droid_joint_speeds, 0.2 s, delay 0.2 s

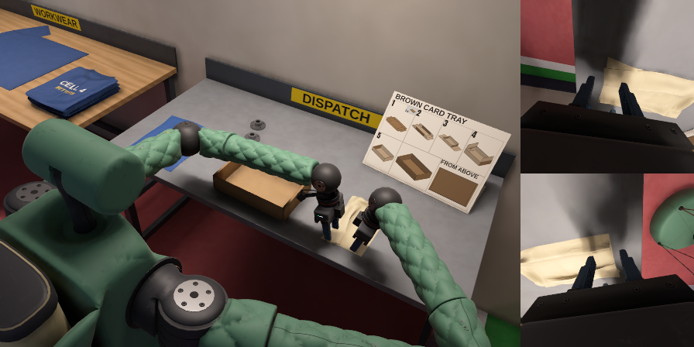R joints 80 73 -84 117 93 -78 -47, 665 -386 48, 3 22 -97, -100 0 -3, 44. L joints 80 4 -84 95 79 -83 0, 659 -299 50, 2 -22 -98, 100 1 2, 45. Torso joints 557. Base. Camera -215 -585 1054, 64 41 -65, 55 -83 2

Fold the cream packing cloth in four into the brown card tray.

[-0.06, -0.07, -0.02, -0.05, -0.06, 0.05, 0.01, 0.60, -0.04, -0.01, -0.03, -0.06, -0.04, 0.04, -0.05, 0.59, 0.000, 0.000, 0.000, 0.00]
